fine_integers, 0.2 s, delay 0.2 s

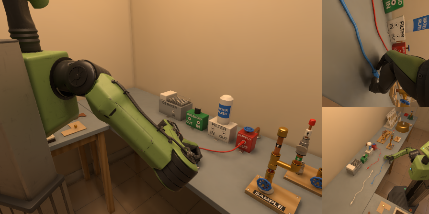R 281 -476 2, -40 -47 -78, 85 -52 -12, 14, tips 17 26 106, 17 68 107, 6 44 74, -10 41 66. Base. Camera -377 -498 567, 89 24 -40, 26 -97 0
28081,-47626,226,23972,14036,-9135,1443,1738,2637,10618,1716,6776,10742,583,4384,7428,-987,4060,6566,0,0,0

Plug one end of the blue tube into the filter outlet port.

28048,-47607,94,23988,14087,-9110,875,1738,3037,10618,1715,6285,10739,577,4402,7457,-991,4051,6598,1,0,1
